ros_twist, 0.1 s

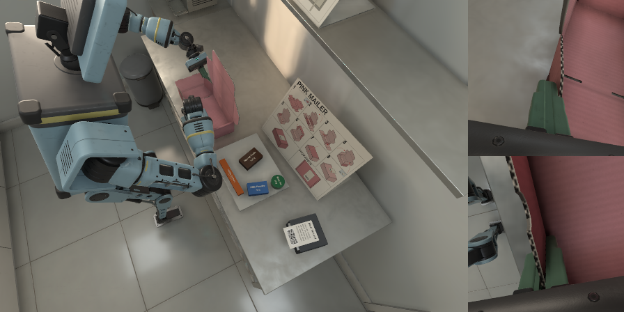R 362 -21 25, -1 14 -99, 100 -1 -1, 3. L 519 208 50, 14 -82 -55, -99 -17 -1, 0. Base. Camera 235 -677 1071, 19 39 -90, 90 -44 0

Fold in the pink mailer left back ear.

right_twist: {linear: {x: 0.000, y: 0.000, z: 0.000}, angular: {x: 0.00, y: 0.00, z: 0.00}}
right_gripper: {position: 0.000}
left_twist: {linear: {x: -0.082, y: -0.045, z: 0.003}, angular: {x: 0.47, y: 0.11, z: 0.49}}
left_gripper: {position: 0.000}
cmd_vel: {linear: {x: 0.000, y: 0.000}, angular: {z: 0.00}}
